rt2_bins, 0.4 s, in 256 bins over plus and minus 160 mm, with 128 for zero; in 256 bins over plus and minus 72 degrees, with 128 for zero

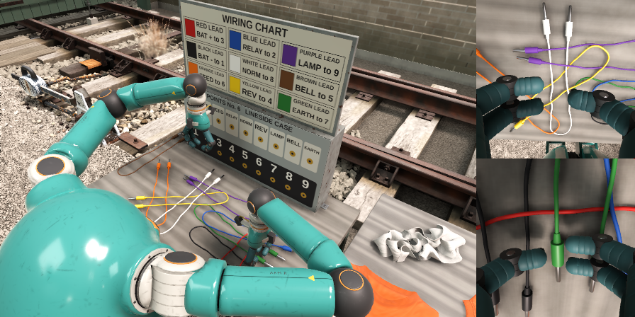R 368 -233 867, 1 -1 -100, 100 8 1, 16, tips 0 -17 128, 12 17 130, -12 17 130. L 505 120 1031, 0 0 -100, 0 -100 0, 21, tips 0 20 129, 12 -19 131, -12 -19 131. Base. Camera -142 -547 1705, 62 48 -62, 62 -79 1

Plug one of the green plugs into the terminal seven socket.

0 128 129 115 128 128 128 237 128 132 128 128 124 129 128 124 129 128 128 128 128 128 128 212 128 128 128 128 128 128 128 128 128 128 128 128
